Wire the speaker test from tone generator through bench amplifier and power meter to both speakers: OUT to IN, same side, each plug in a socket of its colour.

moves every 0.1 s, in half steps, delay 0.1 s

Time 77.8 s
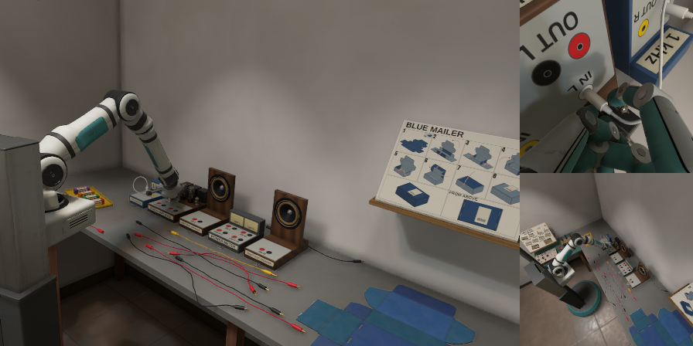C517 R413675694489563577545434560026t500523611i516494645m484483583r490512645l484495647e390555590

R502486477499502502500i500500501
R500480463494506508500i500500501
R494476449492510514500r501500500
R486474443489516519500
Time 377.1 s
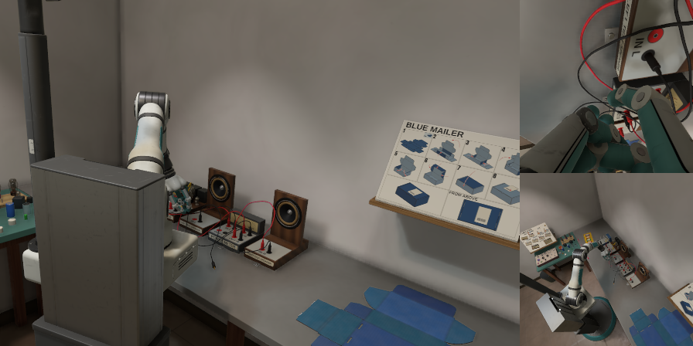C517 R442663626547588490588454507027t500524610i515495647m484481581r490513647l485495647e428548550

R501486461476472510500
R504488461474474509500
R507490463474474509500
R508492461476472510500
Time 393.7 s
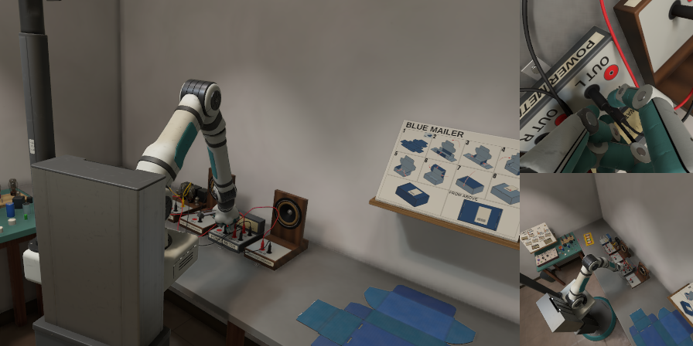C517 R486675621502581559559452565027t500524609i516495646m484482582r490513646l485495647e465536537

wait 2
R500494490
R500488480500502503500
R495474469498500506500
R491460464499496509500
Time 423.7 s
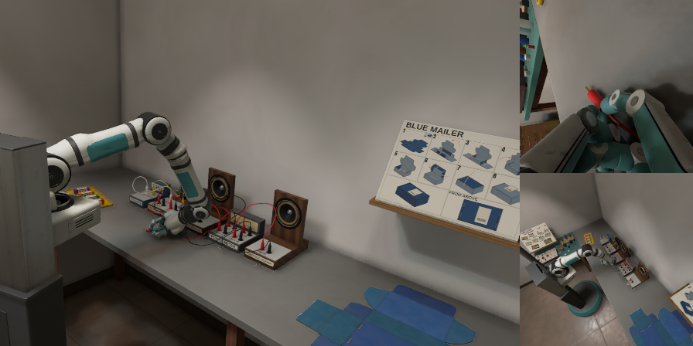C517 R411692628420557520530566432022t500524609i506495643m484482581r493506643l484495647e420571579

Ri490507492
hold
Rr510492492
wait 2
R498488499503500500500
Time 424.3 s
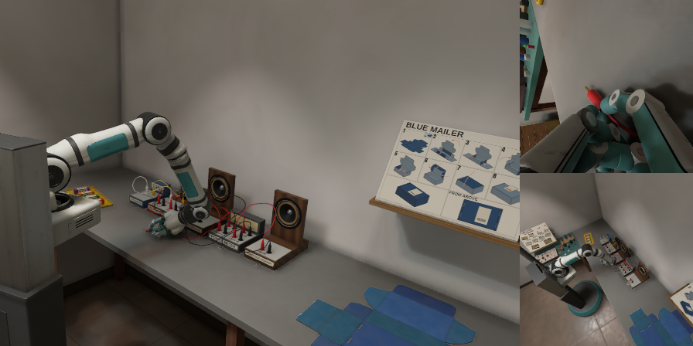C517 R411692628420557520531566432022t500524609i506495643m484482582r493506643l484495647e420571579

R498476499504500498500
R501460498509500494500
R502446497516500492500
R503440495523498489500
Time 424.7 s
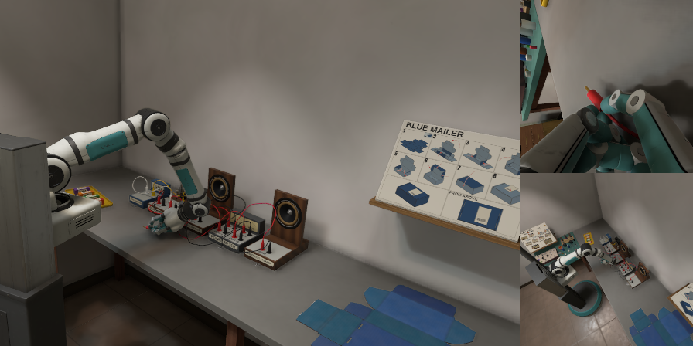C517 R411688628421558522532568434022t500524609i506496643m484482581r493506643l484495647e419566578

R503442495529498487500
R505448496533498482500
R507452497534496480500
R508456496532496479500
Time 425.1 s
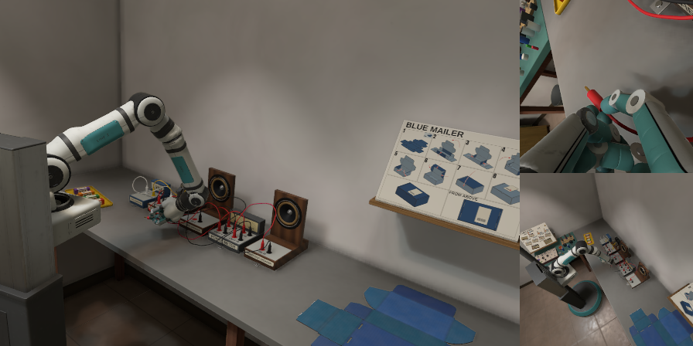C517 R412676628428560533540576449022t500524609i506496643m484482582r493506643l484495647e415552572

R510458497531496478500
R512462501527496475500
R513464502527496475500
R517468504526494474500
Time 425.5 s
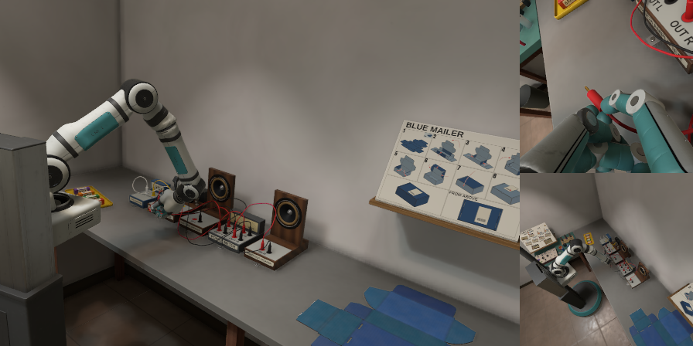C517 R414667628437563545555577469022t500524609i506496643m484482582r493506643l484495647e411542566

R520470507525494471500
R521474508524494470500
R523474509524494470500
R525476510522492469500
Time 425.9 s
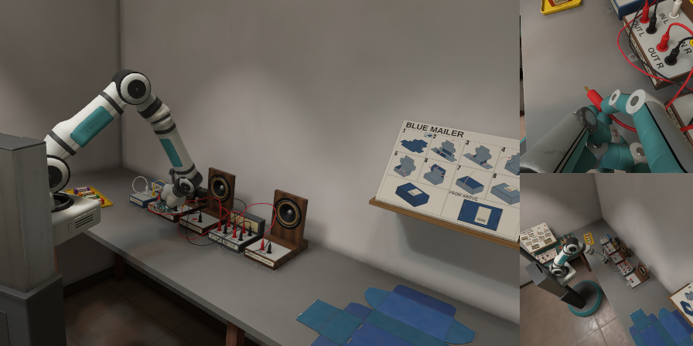C517 R420661630450566556574567488022t500524609i506496643m484482581r493506643l484495647e406534560

R526480511520492468500
R527480514519492467500
R528482515516492467500
R531482515516492467500
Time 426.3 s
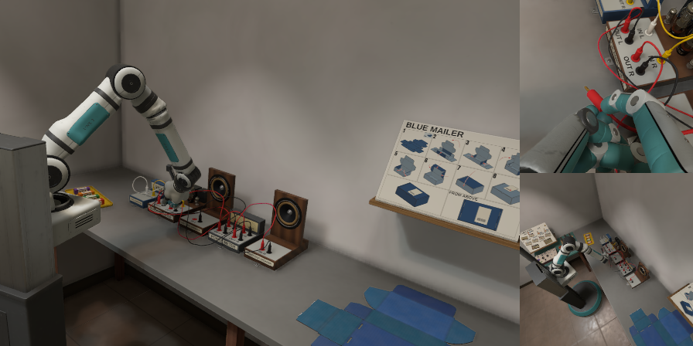C517 R425657633461567563587550500022t500524609i506496643m484482582r493506643l484495647e403531558

R531484515516490464500
R533484516514490463500
R534484517513490465500
R534484517512490467500
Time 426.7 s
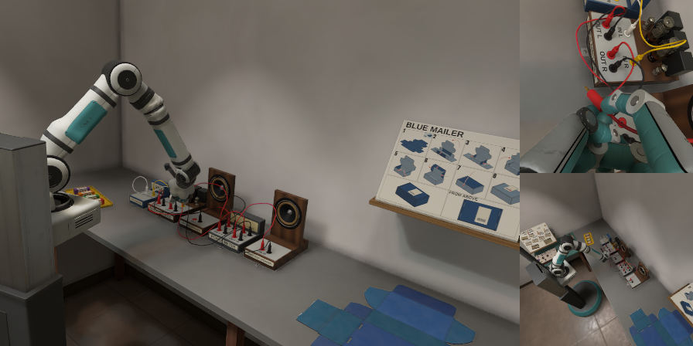C517 R434653637476569569597522512022t500524610i506496643m484481581r493506643l484495647e401529557

R532484518510490465500
R532486518508490464500
R532488518507490463500
R528496515504488464500
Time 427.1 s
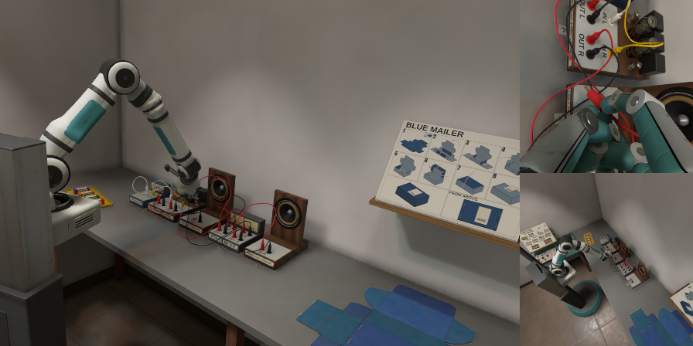C517 R441651641486569572598499520022t500524609i506496643m484482582r493506643l484495647e400528557

R524504515501486464500
R520516514500486466500
R513526512497484466500
R506538509493482465500
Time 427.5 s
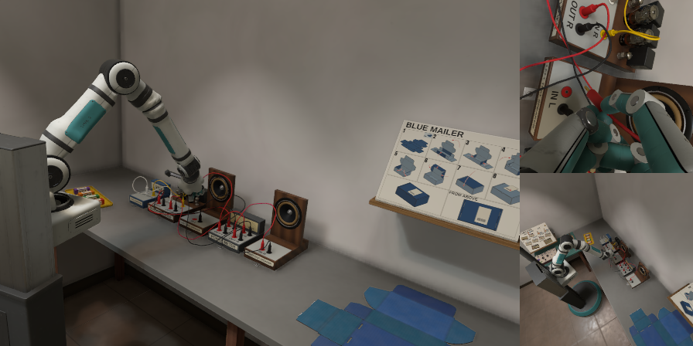C517 R447652645498569572592473529022t500524609i506496643m484482581r493506643l484495647e399529559

R503544507492482467500
R501546506489482470500
R500544507490482473500
R499534504491486479500
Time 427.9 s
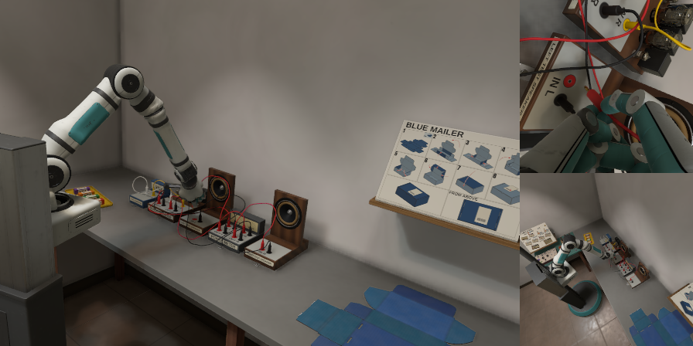C517 R448662647505574567578455544022t500524609i506496643m484482582r493506643l484495647e401533564

R499522502493490485500
R498510499
R498502499
hold
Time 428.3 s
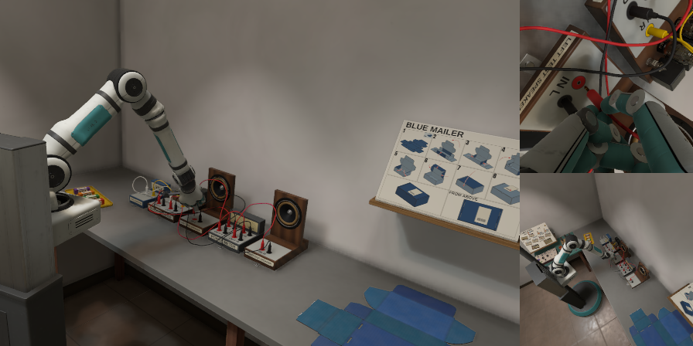C517 R448668648508576564568449552022t500524609i506496643m484482581r493506643l484495647e402535567

hold
hold
R497506498494500498500
R497514498488500499500
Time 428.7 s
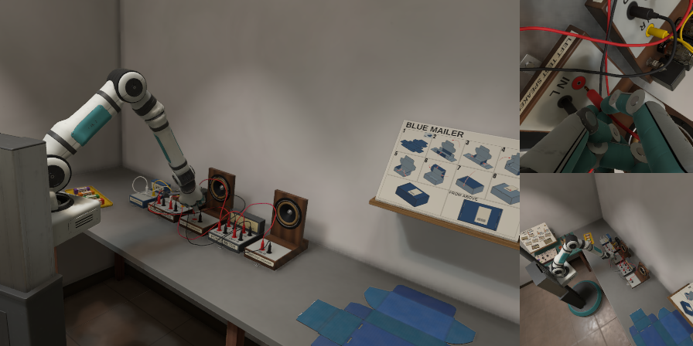C517 R448668648508576564568449552022t500524609i506496643m484482582r493506643l484495647e402535567

R502514501
R505508503
R505506503
R503506502
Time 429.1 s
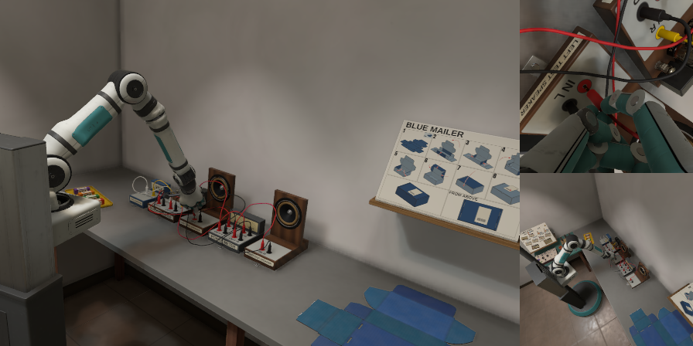C517 R448671648509579560568451554022t500524609i506496643m484482582r493506643l484495647e402537569

R502506501
R500504497
hold
hold
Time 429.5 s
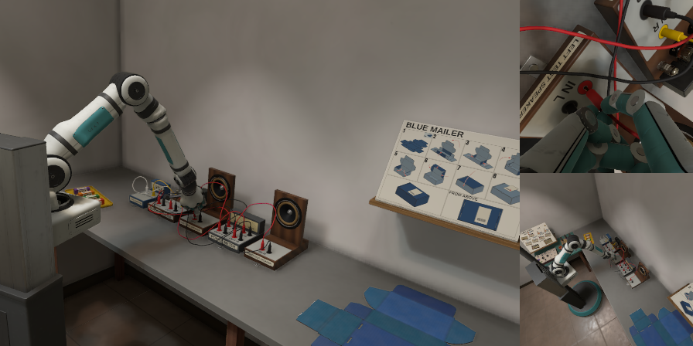C517 R449672649509579560568451554022t500524609i506496643m484482581r493506643l484495647e403538570

hold
hold
R498502499
R498504499
